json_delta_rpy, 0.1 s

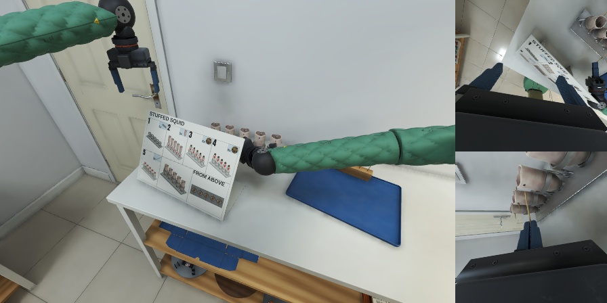R 806 -42 125, 85 37 -37, -17 -47 -86, 1. L 806 300 374, 0 0 -100, 0 -100 0, 110. Base. Camera 152 2 636, 77 0 -63, 0 -100 0

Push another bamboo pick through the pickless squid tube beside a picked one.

{"right": {"position": {"x": 1.6, "y": 0.4, "z": 0.2}, "grip": 0.00}, "left": {"position": {"x": -0.3, "y": -0.3, "z": 0.3}}}
